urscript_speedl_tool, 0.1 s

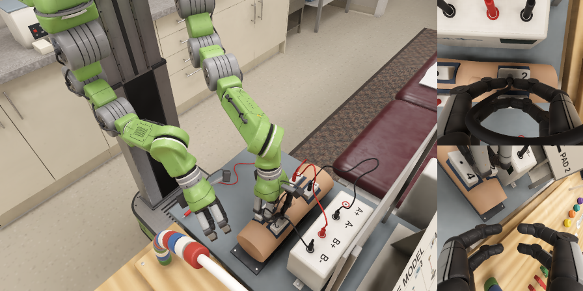R -42 666 372, 41 82 -40, 15 -50 -85, 22, tips 18 -19 131, 18 19 130, -18 19 130, -18 -19 131. L 105 710 445, 13 98 -14, -69 -1 -72, 6, tips 19 10 130, 18 -12 131, -18 -5 131, -18 6 131. Base. Camera 1566, -5 70 71, 100 7 0

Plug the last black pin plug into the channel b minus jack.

speedl(in_tool([0.000, 0.000, 0.000, 0.00, 0.00, 0.00]), a=5) # right
rq_move(211) # right
set_thumb([0.000, 0.000, 0.000]) # right
set_index([0.000, 0.000, 0.000]) # right
set_middle([0.000, 0.000, 0.000]) # right
set_ring([0.000, 0.000, 0.000]) # right
speedl(in_tool([-0.007, -0.003, 0.021, 0.00, 0.00, 0.00]), a=5) # left
rq_move(255) # left
set_thumb([0.000, -0.020, -0.010]) # left
set_index([0.000, 0.030, -0.019]) # left
set_middle([0.000, 0.021, -0.021]) # left
set_ring([0.000, -0.021, -0.020]) # left
set_base([0.000, 0.000, 0.00])
